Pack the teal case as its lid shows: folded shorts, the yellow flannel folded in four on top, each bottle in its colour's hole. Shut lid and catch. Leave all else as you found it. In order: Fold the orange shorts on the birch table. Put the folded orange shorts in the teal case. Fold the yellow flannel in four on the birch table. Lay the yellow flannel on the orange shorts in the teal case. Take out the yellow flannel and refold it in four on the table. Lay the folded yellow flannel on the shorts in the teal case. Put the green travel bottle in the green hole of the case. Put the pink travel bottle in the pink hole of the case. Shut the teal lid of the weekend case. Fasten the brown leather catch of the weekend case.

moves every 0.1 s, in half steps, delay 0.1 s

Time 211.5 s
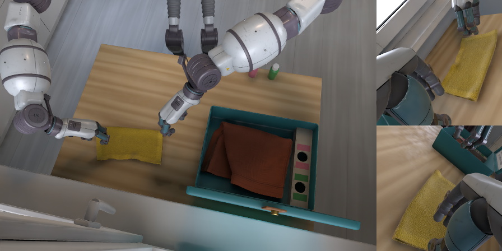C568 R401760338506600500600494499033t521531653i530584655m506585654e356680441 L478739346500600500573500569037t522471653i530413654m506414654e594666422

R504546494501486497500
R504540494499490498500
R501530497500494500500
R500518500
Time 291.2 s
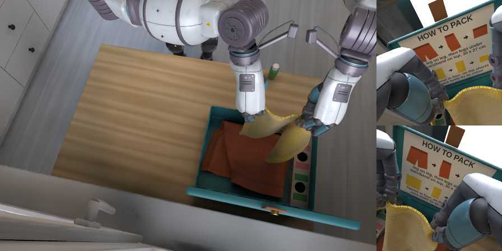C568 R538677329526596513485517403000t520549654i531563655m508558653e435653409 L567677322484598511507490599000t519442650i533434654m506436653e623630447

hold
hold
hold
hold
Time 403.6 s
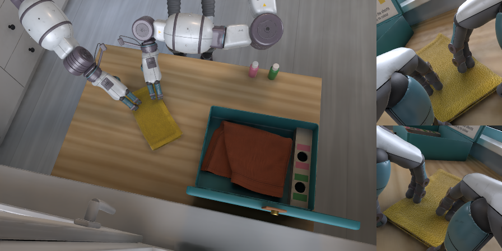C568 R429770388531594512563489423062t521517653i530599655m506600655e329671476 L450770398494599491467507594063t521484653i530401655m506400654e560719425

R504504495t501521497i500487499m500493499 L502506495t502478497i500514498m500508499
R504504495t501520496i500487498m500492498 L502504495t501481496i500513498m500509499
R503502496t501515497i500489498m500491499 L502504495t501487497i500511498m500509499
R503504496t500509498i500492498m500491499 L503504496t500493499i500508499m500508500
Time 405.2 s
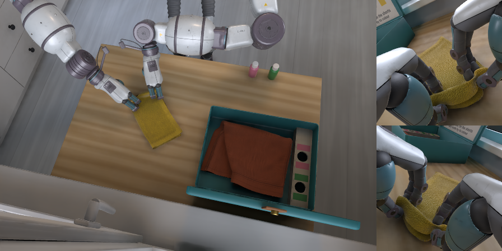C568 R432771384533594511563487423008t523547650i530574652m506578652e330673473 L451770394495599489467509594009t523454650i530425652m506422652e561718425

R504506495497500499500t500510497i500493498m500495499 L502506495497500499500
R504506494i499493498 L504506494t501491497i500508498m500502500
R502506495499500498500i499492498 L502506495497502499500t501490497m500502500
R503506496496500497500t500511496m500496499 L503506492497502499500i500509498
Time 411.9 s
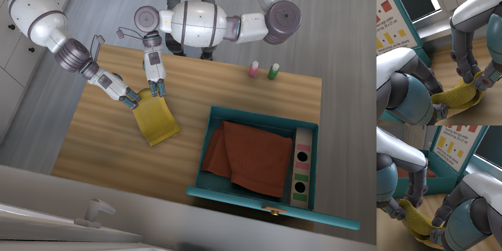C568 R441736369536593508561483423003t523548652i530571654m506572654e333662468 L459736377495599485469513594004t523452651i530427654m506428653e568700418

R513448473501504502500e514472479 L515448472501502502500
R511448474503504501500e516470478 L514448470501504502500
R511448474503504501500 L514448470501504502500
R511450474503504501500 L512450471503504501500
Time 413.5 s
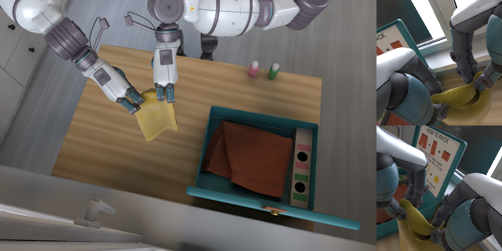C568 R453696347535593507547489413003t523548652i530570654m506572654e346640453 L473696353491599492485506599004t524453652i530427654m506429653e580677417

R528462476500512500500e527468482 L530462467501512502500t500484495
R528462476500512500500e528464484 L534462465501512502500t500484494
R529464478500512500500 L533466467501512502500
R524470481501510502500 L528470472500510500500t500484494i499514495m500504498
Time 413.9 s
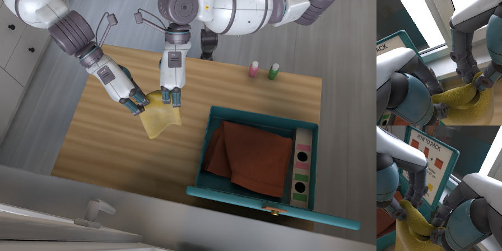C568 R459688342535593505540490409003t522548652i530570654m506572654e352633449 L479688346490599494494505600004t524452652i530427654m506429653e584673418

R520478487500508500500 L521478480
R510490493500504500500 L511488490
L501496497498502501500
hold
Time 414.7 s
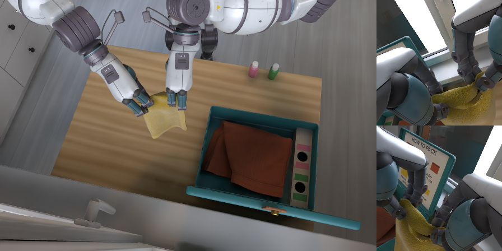C568 R462685340535594504536490407003t522548652i530570654m506572654e356628447 L483685342490599494498506600004t524452652i529427654m506429653e587671419

hold
hold
hold
hold
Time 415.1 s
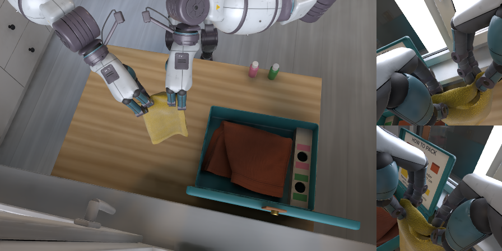C568 R462685340535594504536490407003t522548652i530570654m506572654e356628447 L483685342490599494498506600004t524452652i529427654m506429653e587671419

hold
hold
hold
hold
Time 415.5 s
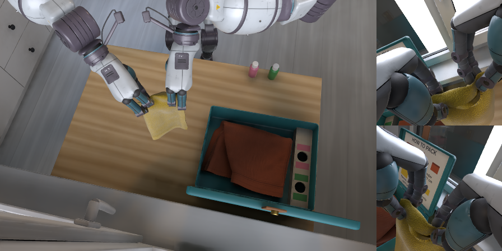C568 R462685340535594504536490407003t522548652i530570654m506572654e356628447 L483685342490599494498506600004t524452652i529427654m506429653e587671419

hold
hold
hold
hold
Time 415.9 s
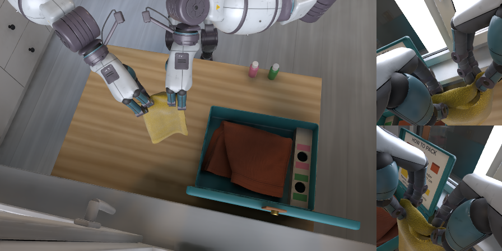C568 R462685340535594504536490407003t522548652i530570654m506572654e356628447 L483685342490599494498506600004t524452652i529427654m506429653e587671419

hold
hold
hold
hold
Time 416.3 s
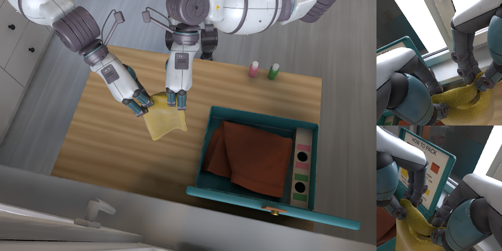C568 R462685340535594504536490407003t522548652i530570654m506572654e356628447 L483685342490599494498506600004t524452652i529427654m506429653e587671419

hold
hold
hold
hold
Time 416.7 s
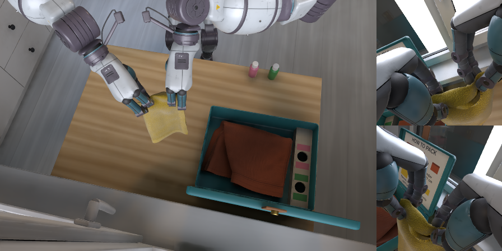C568 R462685340535594504536490407003t522548652i530570654m506572654e356628447 L483685342490599494498506600004t524452652i529427654m506429653e587671419

hold
hold
hold
hold
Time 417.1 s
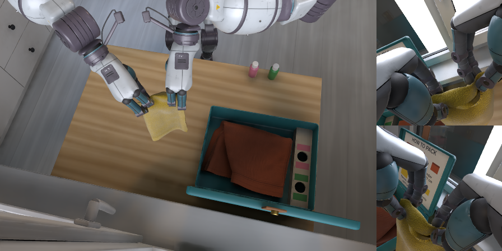C568 R462685340535594504536490407003t522548652i530570654m506572654e356628447 L483685342490599494498506600004t524452652i529427654m506429653e587671419

R508498494500502500500 L510500493500502500500
R519498488500504500500 L521500485500504500500
R533498481500506500500 L535500473502506499500e520496508
R543498474500506500500 L544500468500506500500e529494512
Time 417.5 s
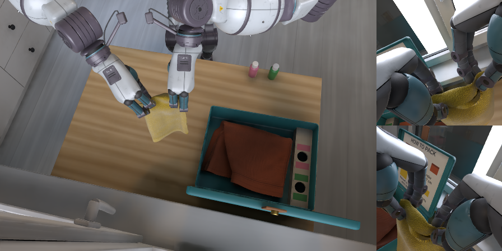C568 R464684338535593503534490407003t522548652i530570654m506572654e357628446 L485685341490599494500506600004t524452652i529427654m506429653e588672419

R548498471500508500500 L549498464500508500500
R546500472500508500500 L550500465500508500500
R544500473500508500500t501513496i500492497e547476474 L550498465500508500500
R544498473500508500500t501511497i500493498e549478473 L548498466500508500500
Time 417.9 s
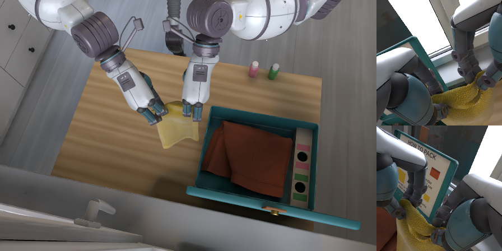C568 R474684332536593502530491405003t522548652i530570654m506572654e365625440 L495685333490599496505505600004t524452652i529427654m506429653e593671421

R547496474500508500500e548480475 L548498466500508500500
R547500474500508500500 L549500468500508500500
R547500474498508501500 L549500468500508500500
R547498474498508501500 L549498468498508501500
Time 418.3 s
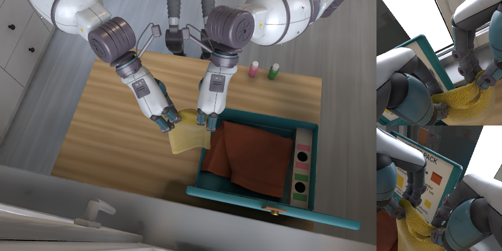C568 R483684327536593500524491403003t522548652i530570654m506572654e375621434 L504684327490599497511505599004t524452652i529427654m506430653e597671423

R548500475500510500500 L552500469500508500500
R548500475500510500500e553486477 L552500469500508500500
R549500477498508501500e554484479 L552500469500508500500
R549500477498508501500t501513496i499491497e553486482 L550500470498506501500
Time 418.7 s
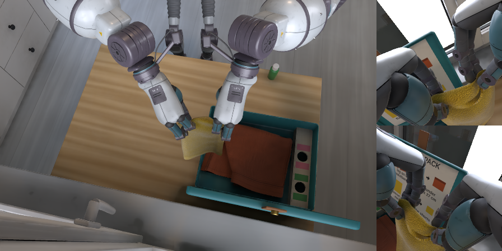C568 R493684322535593498518491402003t522548652i530570654m506572654e386619429 L515684320489599497517504599004t524452652i529427654m506430653e600672425

R549502477497508499500t501516494i499489496m500494497e555488481 L551500472498506501500
R552500478497506499500t502519493i499487495m500492497e553492482 L553500473500506500500
R552498478498506501500t503522491i499486494m501491496e553496482 L554498474500506500500
R551502481498506501500t503524490i499484493m501490496e552500482 L555502476497504499500
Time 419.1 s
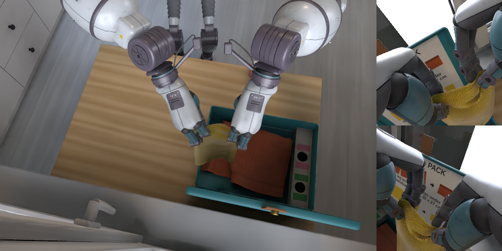C568 R503684317535593496514490401002t521548652i530570654m505572654e397617426 L525684315489599498521505598004t525452652i529427654m506430653e603672427

R551502481498506501500t504527488i500482492m501490495e554498483 L555504476497504499500
R551502481497506499500e557496484 L555504476498506501500
R551502481e558496486 L555502476498506501500
R551504481498504501500i498482493e554506486 L555506476
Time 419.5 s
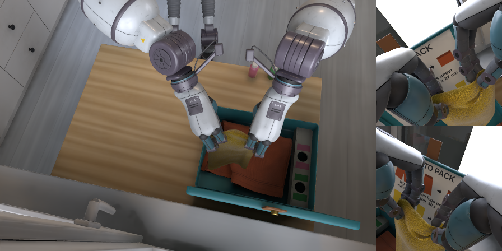C568 R514684313535593494510490401001t522549652i531570654m506572654e408617422 L536685310488599497525506597004t525452652i529427654m506430653e605672428

R551504481498506501500e555508485 L554504474497504499500
R551506481498506501500e550520483 L554506474499506498500
R551506481497506499500m500490496e546528481 L555506476499506498500
R550508479497508499500 L554508474498506501500
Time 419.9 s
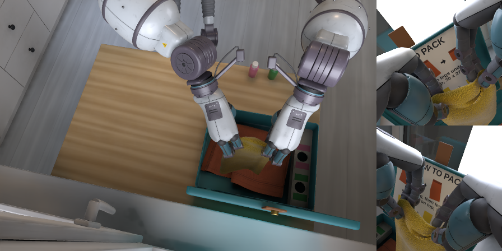C568 R524685309535593492507489401001t521549652i529570654m506571654e419619419 L545686305489599496528507596004t525452652i529427654m506430653e606672429

R546510476498508501500i500482492 L552510471498506501500
R544516477498508501500t504527488m501489495 L548518471497508499500
R533528476498508501500 L536528470497508499500
R519542477498508501500 L524542472499506498500
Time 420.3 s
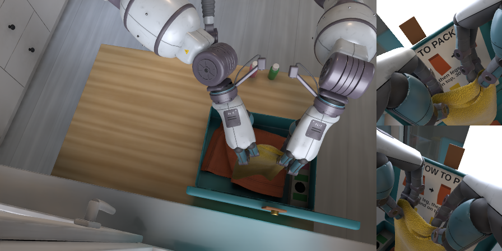C568 R534687305534593490502488401001t522549652i530570654m505571654e430624416 L555688300488599496533508594004t525452652i529427654m506430653e605672428

R507550478498506501500 L511552474500504500500
R503556483e520526492 L505554479499504498500
R499558489499504498500 L503558487
R498558496e500532491 L504558494e502522504
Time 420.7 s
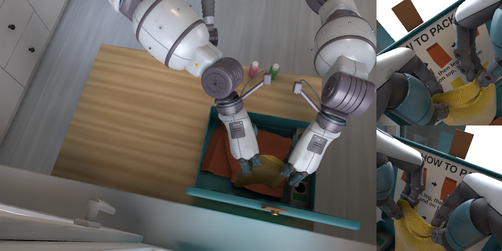C568 R537698300534593488498487401001t522549652i530569654m505571654e437630414 L559699295488599496537508593004t525452652i529427654m506430653e602675427

R498558505e490542489 L504558503500500500500e509524509
R498556510e486536491 L503554510
R500546527 L505546527
R504534543 L509534543
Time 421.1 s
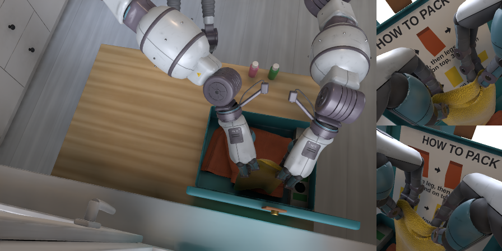C568 R538710301534593487497487401001t522549652i531569654m505571654e437637412 L559710296488599496537508593004t525452652i529427654m506430653e603680428

R508524554e473498500 L512524554
R509520556501500502500e469508500 L513520556
R508520554 L512522554
R505526554 L510526554
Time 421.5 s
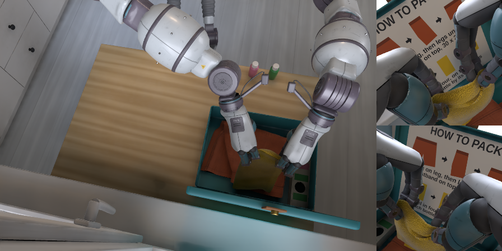C568 R540714312534593487497487401001t522549652i531569654m505571654e432638412 L561715306488599495537509593004t525452652i529427654m506430653e613685436

R507524553 L511524553
R508524554 L512524554
R508526554e489498501 L512524554
R507528553e492496502 L511526553e542510542
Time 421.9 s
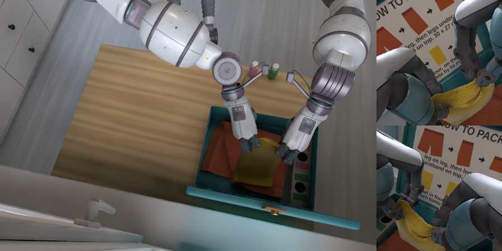C568 R542719322534593487497487401001t522549652i531569654m505571654e429638412 L564720316488599496537508593004t525452652i529427654m506430653e622690445

R506530551e492500502 L510530551e540506543
R508530550e491504500 L509530549
R505532549e495508498 L508534550
R507534548e496512497 L509532549
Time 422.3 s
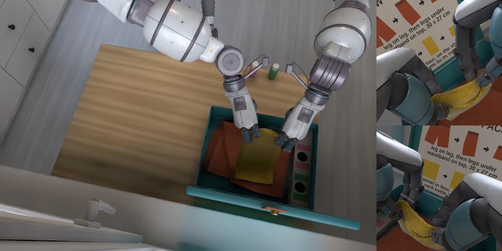C568 R544725333534593487497487401001t522549652i531569654m505571654e428638412 L566726327488599495537509593004t525452652i529427654m506430653e630692453

R507536548e496514497 L509536549
R509536547e498516496 L510534546
R506538546e498518496 L510540546
R508538546e503514496 L509538545
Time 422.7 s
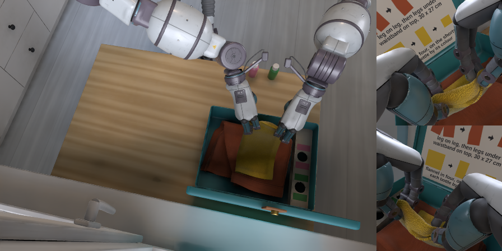C568 R546732342534593487497487401001t522549652i531569654m505571654e427641411 L568733336488599496537508593004t525452652i529427654m506430653e636693462

R506542546e501522497 L508542546
R506538542e491534496 L509538543
R504532534e488544495 L507530535501502502500
R502530526e487544496 L505528527
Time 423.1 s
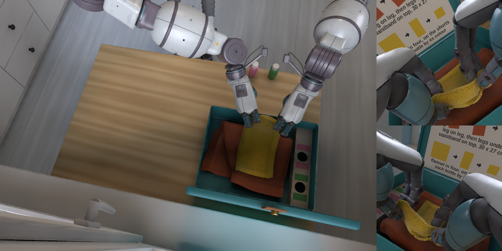C568 R548740351534593487497487401001t522549652i531569654m505571654e427646411 L569740345488599496537508593004t525452652i529427654m506430653e641694470

Re490526498 L503510510
R498506505
hold
L499502503
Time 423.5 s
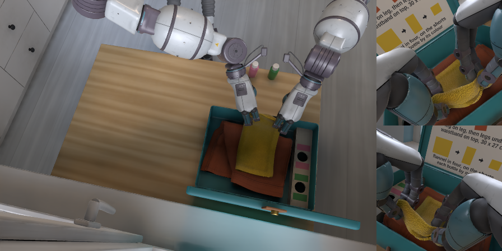C568 R548742353534593487497487401001t522549652i531569654m505571654e426652410 L570743347488599496537508592004t525452652i529427654m506430653e643695473

hold
R497500499 L500500500
R495502491502500499500 L498500492502500499500
R495504482504500500500 L494502485505500497500
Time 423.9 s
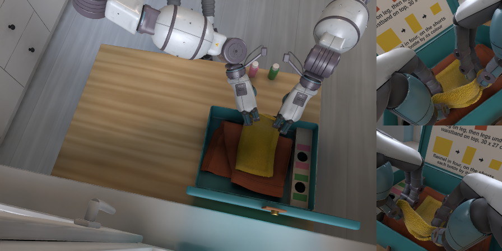C568 R548742353534593487497487401001t522549652i531569654m505571654e426652410 L570743347488599496537508592004t525452652i529427654m506430653e643695473

R493508470509500500500e500500500 L490506476508500498500
R493510461513500498500e506500499 L488510468510500497500
R491510457513500498500e500504500 L488512463512500496500
R491508457512500496500e500506500 L489510461513500498500
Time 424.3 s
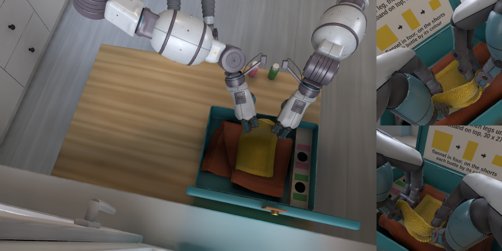C568 R548744348534594492497493400001t522549652i530569654m505571654e426653410 L569744343489599501537503593004t525453652i529427654m506430653e639697467

R491512460512500496500t503525490i499484493m501491496e506508499 L490512463513500498500
R490512458512500496500t502518493i499488495m501493497 L492512462512500496500
R491514460514500497500t501513496i499491497m501495498 L492514463513500495500t499483494
R491520460514500497500t501512496i499493497 L492520463516500496500
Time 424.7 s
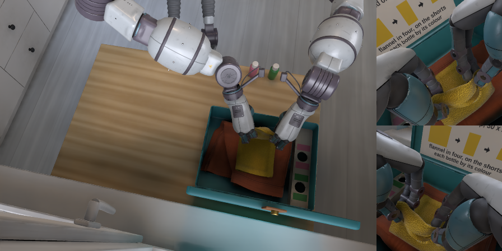C568 R546746340536593500497501400001t522548652i531569654m506571654e427654410 L567746336491599510537494593004t525453652i529427654m506430652e631697457

R492520462514500497500 L492520463516500496500
R491524464514500497500 L492524466513500495500
R492524466514502497500 L493524470513500495500
R493528468514502497500e517534498 L494528471513500495500
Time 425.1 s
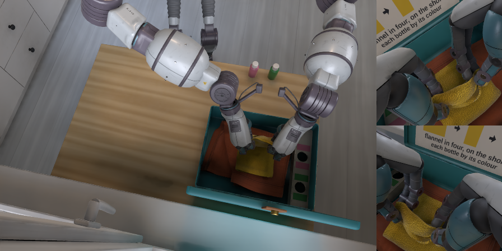C568 R544751332538592512497514401002t521548653i530569654m506571654e429660409 L565751328493597522537482591004t525453652i529427654m506430652e621697447

R493530470512500496500e519536497 L495530473512500496500
R495532473512500496500e518536500 L494534476512500496500
R496526479508500498500e516530501 L497526481510500497500
R495520487506500499500e512524501 L496520488m500503499
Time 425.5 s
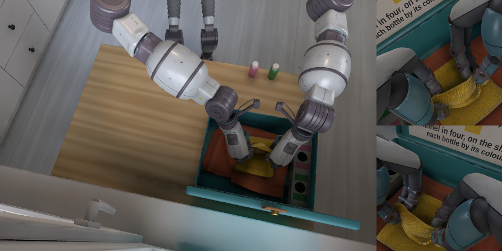C568 R543757326540589520497523403002t521548653i530569654m506571654e433667409 L564757323495595531537473589004t525453652i529428654m506430652e612698439

R497514495e505512502 L500510496502500499500
hold
L502500499499500498500
L500502500
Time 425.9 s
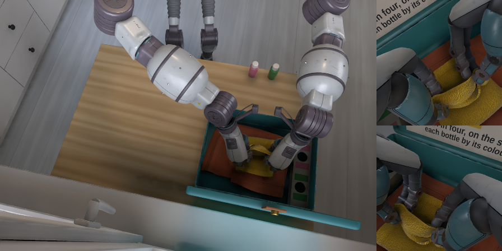C568 R543759325540589522498525403002t521548653i530569654m506571654e435670409 L564759322495595532537472589004t525453652i529428654m506431652e608698436

hold
Rt502514495i499492497 Lt500478491i500516494m501505498
R500502496i499491497 L500502496t501471487i500521491m501507497
R501504493 L499504494501500502500t501472488i500520492
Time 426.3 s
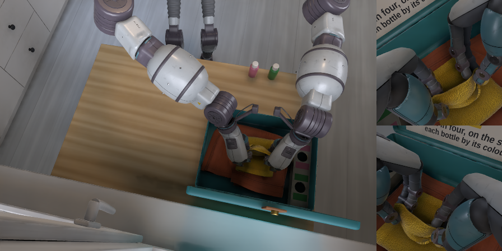C568 R543759325540589522498525403002t521548653i530569654m506571654e435670409 L564760322496595532536472589003t525453652i529428654m506431652e608698436

R501506493496502500500t501511497i500494498m500496499 L498506492496500502500t500475490i500518493m500505498
R499504494489502501500t501502499i500499500m500499500 L499504494490500503500t500477491i500516494
R499502498487500502500t500496500i500503500m500502500 L501502497488500504500t499483494i500513496m500502499
R500498500489500501500i500503501m500501500 L502498499490500503500t497496499i501505499m500498501
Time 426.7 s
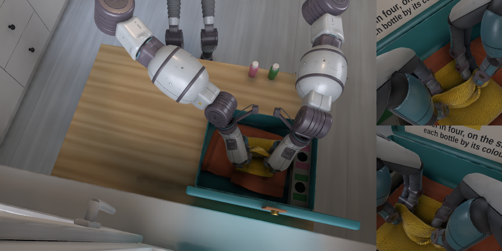C568 R543760324540590517497520402004t521547653i530570654m506571655e435670409 L563760321494596528537476590003t525453652i529428654m506431653e608699436

R501498502492500502500t500494500i500506500m500504499 L500500500492500502500t497506501i501498500m500494502
R499500498492500502500i500503501m500502500 L498500501492500502500t496505501i501499500m500496502
R499500498492500502500t500493501i500505500m500506500 L498500501492500502500t496508500i500496500m500493501
R500500500492500502500t500497500i500502500m500502500 L500500500492500502500t497504500i500499500m500497500
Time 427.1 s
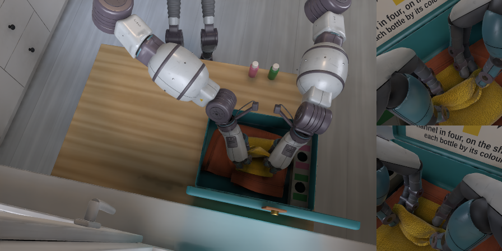C568 R543760323539591512497514401014t522540653i530575655m506575654e435669409 L563760320493597523537482591012t522458653i530426655m506426655e611701439

R500500500488500504500t500496500i500504500m500505500 L500500500487500502500t498506500i500495500m500496500
R500500500484500504500t500500499i500501500m500501500e502484499 L502500499484500504500t500501500i500499500m500499500
R502500499482500505500t500497500i500504500m500504500 L500500500482500505500t501503500i500496500m500497500
R502498499481500503500t500499500i500502500m500501500 L501498497482500505500t501500500i500499500m500499500
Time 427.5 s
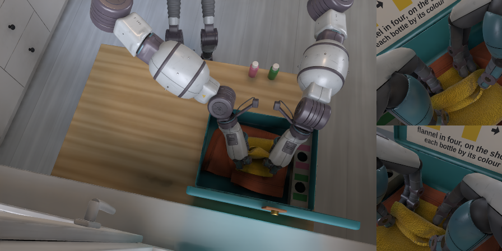C568 R542760323537593503496505400021t521537653i530578655m506579654e434667409 L563760320491599513537491592021t520463653i530422655m506422655e615702443

R499502498482500505500t500495501i500505500m500505500 L499500498482500505500t501504500i500496500m500496500
R498500496484500504500t500498500i500502500m500501500e500496500 L498500496482500505500t501501500i500499500m500499500
R501498497486500503500t500495500i500505500m500504500 L499500498486500503500t500504500i500496500m500496500
R502498499489500501500t500493500i500505500m500505500 L500500500490500503500t500506500i500494500m500494500
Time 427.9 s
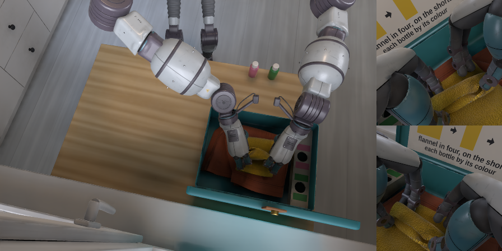C568 R542760322534594492496493400028t521534653i530582655m506582654e434665409 L563760319489599501537503593026t521465653i530419655m506419655e619705448

R500502500494500501500t500493500 L500498500494500501500
Rt500494500
hold
Rt500499500
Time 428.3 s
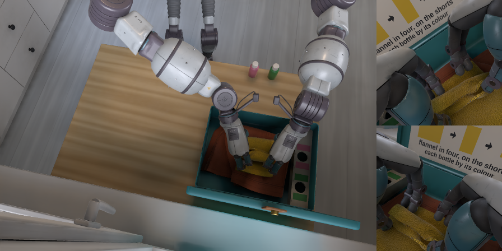C568 R542760322534593488497489401041t521526653i530587655m506587654e434666409 L563760318488599497537507593037t521471653i530413655m506413655e621706450

Rt500502500
Rt500503500
R500502496496500502500 L500502496496500502500
R498502492494500501500 L498504492492500502500
R498504487490500503500 L498506487489500501500e504504503
R496502484487500502500 L498502483487500502500
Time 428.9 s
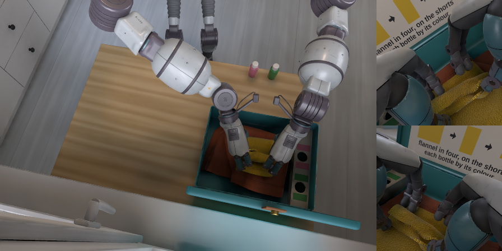C568 R542760321533593486497487401038t521528653i530587655m506587654e434666409 L563760318487599495537509592038t521471653i530413655m506413655e621707450

R497502481488498504500t500501500e509502500 L497500481490500503500
R496498479492500502500 L495500482492500502500
R496498479494500501500 L494500480492500502500
R494502480494500501500 L496502479492500502500
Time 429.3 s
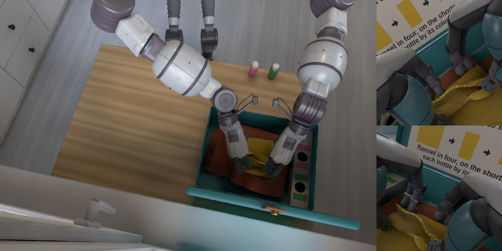C568 R542760317532593480498480402038t521528653i530587655m506587654e435667409 L562761314486598489537515592038t521471653i530413655m506413655e620707450

R495500478494500501500 L495500478494500501500
R496500479494500501500e498522501 L495498478496500500500
R494500479e494530501 L495498478496500500500
R494500479496500500500e496524502 L496498479
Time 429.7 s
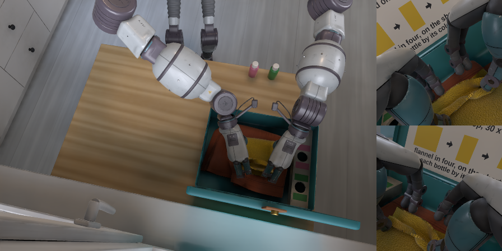C568 R541760313531592476498476403038t522529653i530587655m506587654e436670409 L561760309485598484537520591038t521471653i530413655m506413655e618709448

R495496478e503514501 L496496479496500502500t500499500
R496498479496500500500 L494496480496500502500
R495496482 L497498481
R497492481 L495492482497500499500
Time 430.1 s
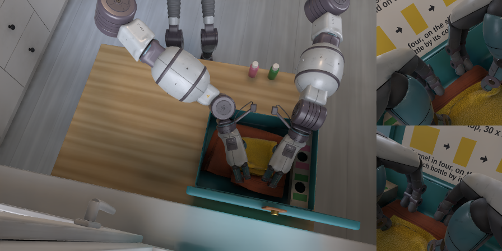C568 R540760309531592474498474404038t522529653i530587655m506587654e436673409 L561760306484597482537522590037t521471653i530413655m506413655e615709446

R498486483 L496486484
R498484487498500501500 L496486488
R498482492 L498486492t500501500
R497488495 L499488494
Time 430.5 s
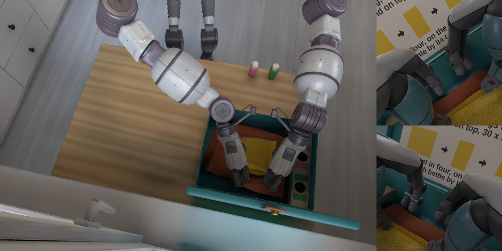C568 R539757305531591473498472404038t522529653i530587655m506587654e436673409 L560758302485597481537523590037t521471653i530413655m506413655e612708443

R499494498
hold
hold
hold
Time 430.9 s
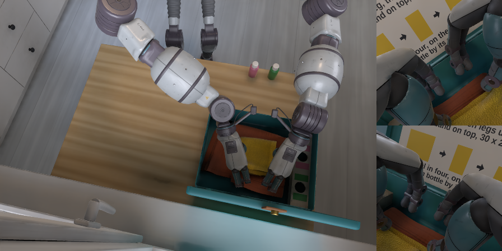C568 R539756304530591473498472404038t522529653i530587655m506587654e436672409 L560756301485597481537524590038t521471653i530413655m506413655e612707443

R501484502t500499500 L502482504m500499500
R501464506t500498500i500502500m500502500e492472497 L503462505t500501500i500499500
R501436515e483450497 L508436512t500502500i500498500m500498500
R500422527503500501500e477440498 L511424521500498500500t500501500m500499500
